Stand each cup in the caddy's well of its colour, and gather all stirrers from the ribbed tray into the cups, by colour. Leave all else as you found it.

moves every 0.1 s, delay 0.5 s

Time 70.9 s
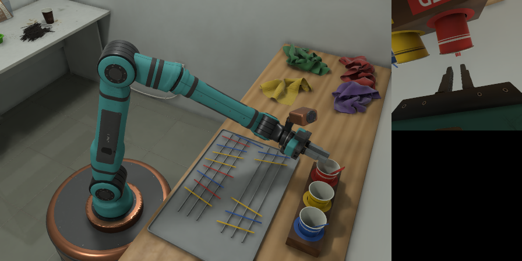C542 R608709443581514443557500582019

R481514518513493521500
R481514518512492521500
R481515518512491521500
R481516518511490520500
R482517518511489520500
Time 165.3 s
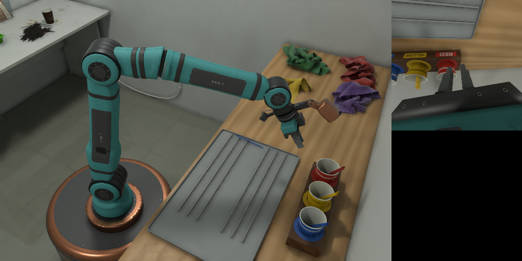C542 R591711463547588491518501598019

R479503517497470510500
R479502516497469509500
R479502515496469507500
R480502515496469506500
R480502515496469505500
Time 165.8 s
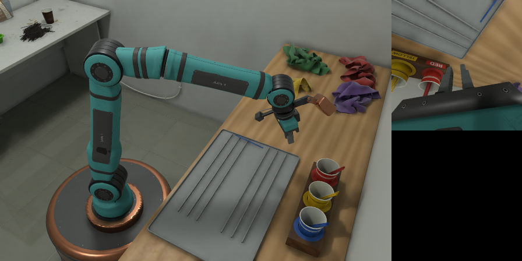C542 R582713471527596507473501596019

R480502515496469505500
R480503515496469504500
R480503515496469504500
R481503515496469503500
R481502515496469502500
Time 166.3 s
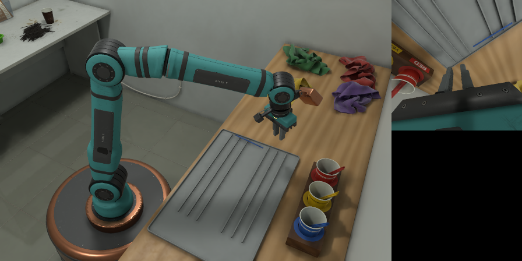C542 R575715476514599510438501579019

R482502514497469501500
R481502515497468501500
R481503515497468501500
R482504514497468501500
R482504515498469500500
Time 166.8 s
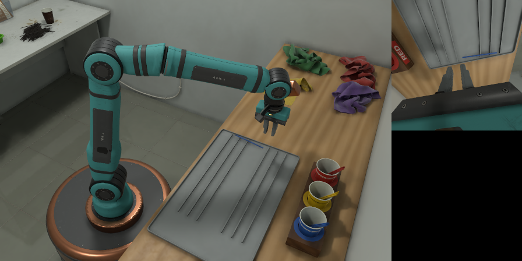C542 R567716483504600508410501544019

R482505515498469500500
R482505515498469500500
R482504514498468500500
R483506514499468500500
R483506514499468500500
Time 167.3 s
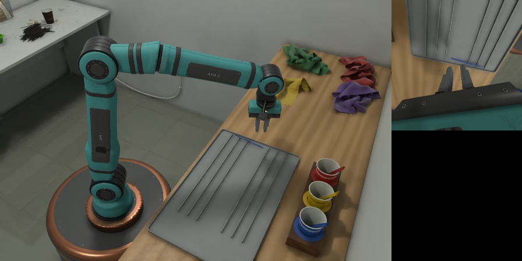C542 R560718488501600504400501501019

R482508516499469500500
R481510517499469500500
R479515518500470500500
R477522520500471500500
R479527518500476500500
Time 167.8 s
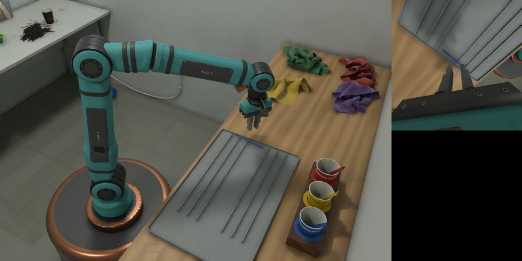C542 R553721494500600501410500457019

R484530513500484500500
R490525508500491500500
hold
hold
R499500500
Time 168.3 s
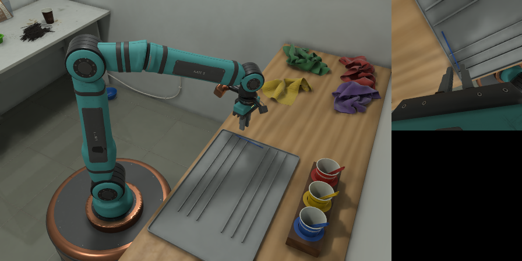C542 R545727502500600500440500420019

hold
hold
R499506500
R499513500
R499517500
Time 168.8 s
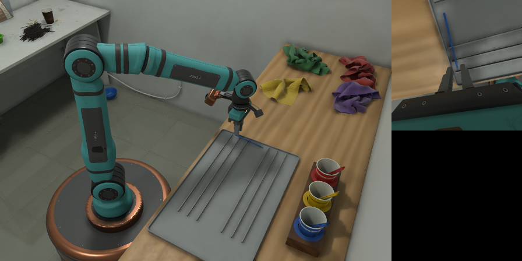C542 R542735504500600500449500414019

R499516500
R499510500
hold
hold
hold
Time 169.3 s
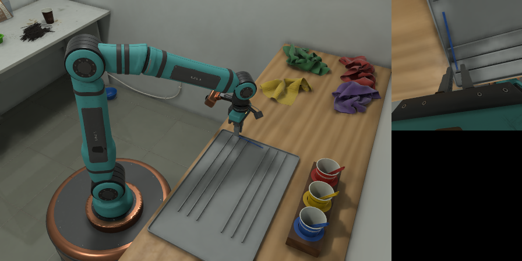C542 R542739504500600500449500414019

hold
R499499500500500500488
hold
hold
hold
R499492500
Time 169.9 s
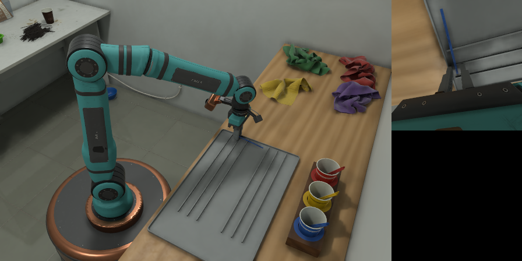C542 R542742504500600500449500414019

R499481500
R500466497500503500500
R502452491500508500500
R505445483500516500500
R508446476500523500500
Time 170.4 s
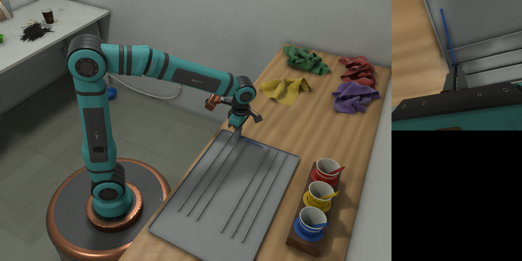C542 R542742504500600500449500414005

R510454472500529500500
R510464470500533500500
R510472471501534500500
R509477472501534500500
R509480473501534500500
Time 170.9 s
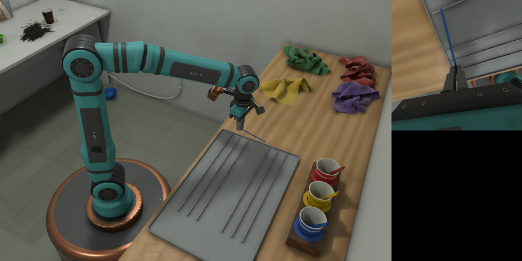C542 R543726501500600500440500420005

R509483473500534500500
R510484472501534500500
R510486472501534500500
R510486471502534500500
R510488472502533499500
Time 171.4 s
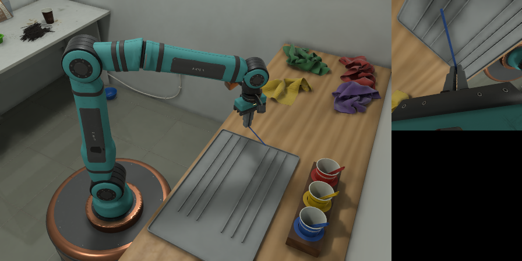C542 R548713489499600501411500455005

R510488471502533499500
R511489471502533499500
R511489470502534499500
R511490471502534499500
R511490471503534498500
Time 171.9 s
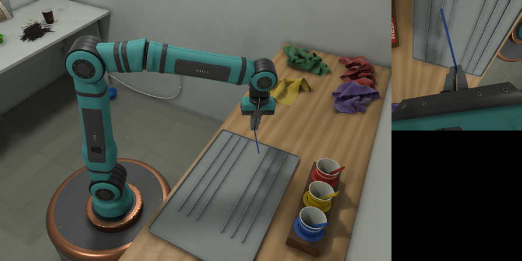C542 R553707478500600504400500502005

R511491471503533497500
R512490470503533496500
R512490470503533496500
R512490470503533495500
R512490470503533495500
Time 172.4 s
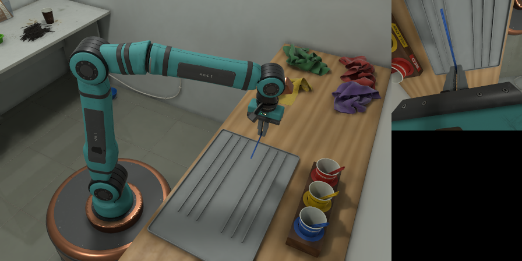C542 R558703465504600507414500552005

R512490469502533494500
R513490469502533493500
R513491469502533492500
R513490468501533491500
R513490468501533491500
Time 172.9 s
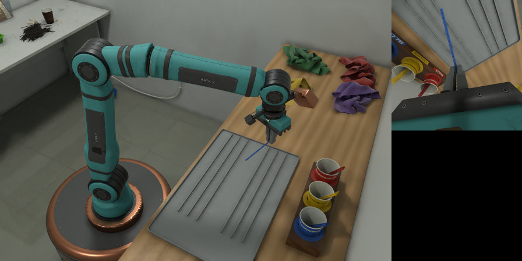C542 R563700454511599508443500582005

R513489468500532490500
R513489467499532489500
R513489467497531487500
R513489467496531486500
R512488466494530485500
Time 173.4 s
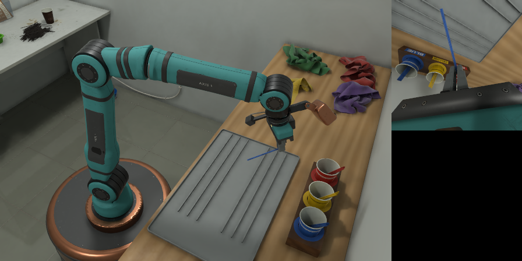C542 R569697441524597503487500599005

R512488465492529484500
R512487465490528483500
R512487464488526482500
R512487463485524481500
R513485460482521480500
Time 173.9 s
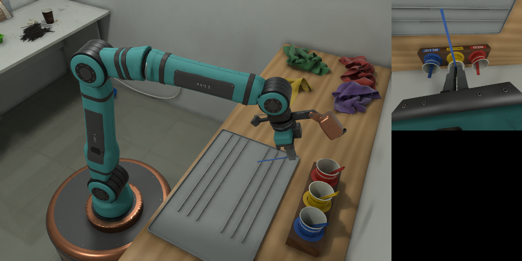C542 R575693428538592488532499595005

R515484458479518479500
R518484453478513479500
R521484448478508481500
R520490448482504485500
R517500454487502490500
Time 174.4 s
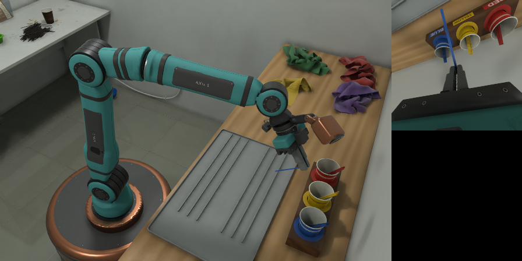C542 R581689413548577459565500576005

R512506467
R506505482
hold
R499499498499500499500
hold
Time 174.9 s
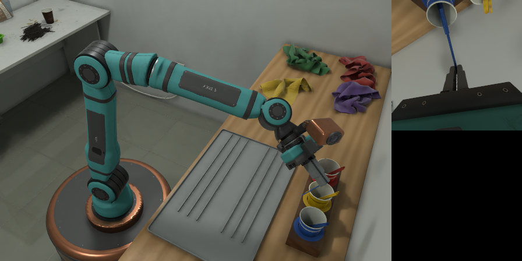C542 R589684393557549434576500565005

hold
hold
R498512500
R498527500
R499543500
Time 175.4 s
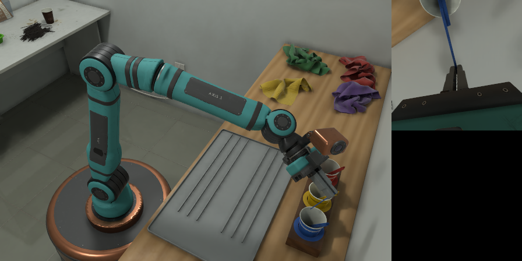C542 R591686386558544431577500564005

R499549500
R499548501
R498543501
R498535501
R498526500
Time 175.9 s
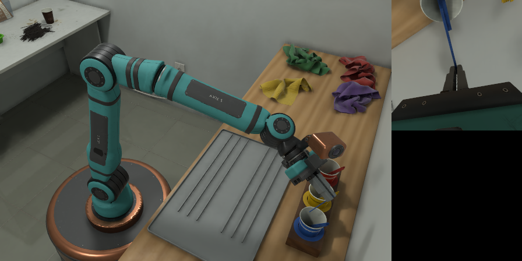C542 R591691386558544431577500564005

R499514500
R499506500
hold
hold
hold
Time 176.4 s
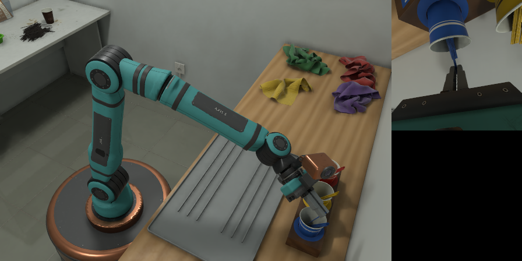C542 R591709386558543431577500564005

R497497502500500500525
R496495504
R492491508
R488485513
R481476520502500501500
R476468527504500503500
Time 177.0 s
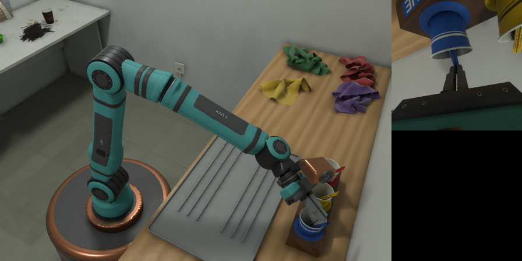C542 R591712386558544431577500564005

R472461533507500506500
R470457536509500508500
R471458534510500508500
R474462530510500508500
R479467525508500506500
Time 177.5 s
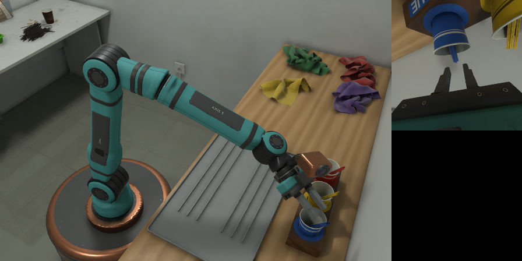C542 R588708390558544431577500564030

R483473520505500504500
R489482512503500502500
R493490506
hold
hold
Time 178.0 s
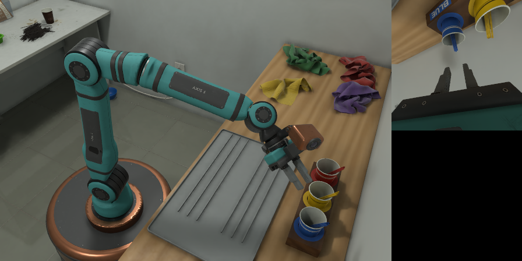C542 R577693403553557437577500564030

hold
hold
hold
R498498500
hold
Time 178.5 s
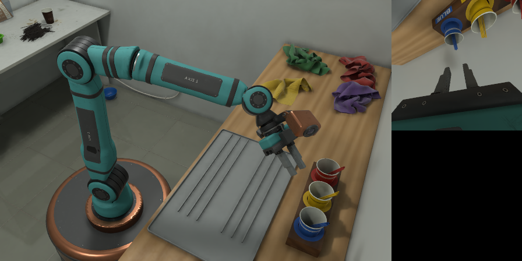C542 R573686408551562440577500564030

hold
hold
hold
hold
hold
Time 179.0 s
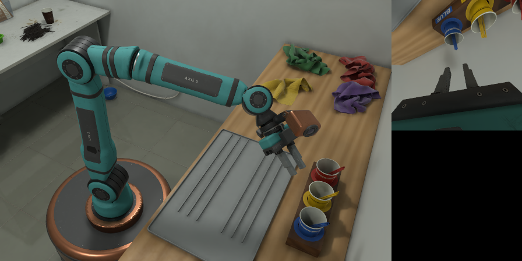C542 R573686408551562440577500564030

hold
hold
hold
hold
hold
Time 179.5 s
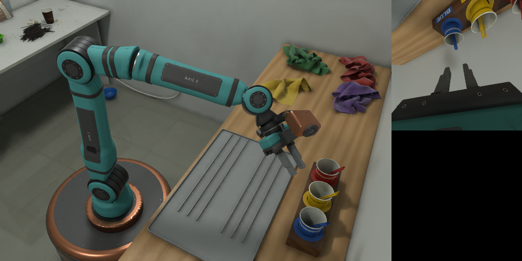C542 R573686408551562440577500564030

done
